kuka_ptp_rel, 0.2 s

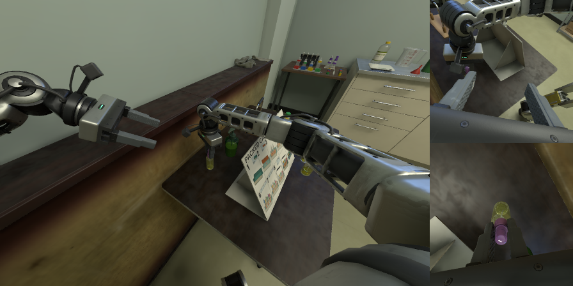R joints 68 25 -72 72 -112 91 121, 531 -146 91, 0 0 -100, 98 21 0, 19. L joints 81 44 -73 99 -52 60 -54, 438 26 313, -11 -84 -53, -99 15 -2, 75. Torso joints 396. Base. Head -19 41. Camera 120 -27 527, 71 -25 -66, -33 -95 0

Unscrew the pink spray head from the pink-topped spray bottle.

R: PTP_REL {A1 1.83, A2 0.82, A3 1.21, A4 2.41, A5 1.44, A6 2.60, A7 1.66}
R: GRIP(0.0)
